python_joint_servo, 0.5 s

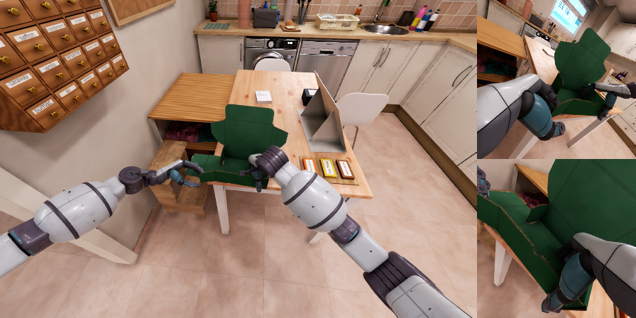R joints 52 25 -45 107 16 -80 35, 688 -39 765, -3 -5 -100, 97 22 -4, 102, tips 21 -4 153, 30 119 155, 5 117 154. L joints 40 57 -40 96 126 -31 -9, 641 216 790, -14 -87 -47, -99 15 0, 37, tips 21 -30 153, 30 -88 155, 5 -86 155. Torso joints 466. Base. Head 4 48. Camera 200 6 1424, 67 5 -74, 7 -100 0
right.servo_j([0.911, 0.435, -0.778, 1.860, 0.284, -1.393, 0.608])
right.gripper.move(0.102)
right.move_thumb(0.021, -0.004, 0.153)
right.move_index(0.030, 0.119, 0.155)
right.move_middle(0.005, 0.117, 0.154)
left.servo_j([0.706, 0.987, -0.695, 1.667, 2.204, -0.544, -0.161])
left.gripper.move(0.037)
left.move_thumb(0.021, -0.030, 0.153)
left.move_index(0.030, -0.088, 0.155)
left.move_middle(0.005, -0.086, 0.155)
torso.move(0.466)
base.move(0.000, 0.000, 0.000)
head.move(0.071, 0.837)

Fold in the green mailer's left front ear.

right.servo_j([0.918, 0.426, -0.780, 1.829, 0.319, -1.410, 0.595])
right.gripper.move(0.101)
right.move_thumb(0.021, -0.003, 0.154)
right.move_index(0.030, 0.120, 0.155)
right.move_middle(0.007, 0.117, 0.156)
left.servo_j([0.687, 0.992, -0.649, 1.633, 2.233, -0.579, -0.193])
left.gripper.move(0.035)
left.move_thumb(0.021, -0.029, 0.153)
left.move_index(0.029, -0.085, 0.155)
left.move_middle(0.006, -0.087, 0.155)
head.move(0.073, 0.836)
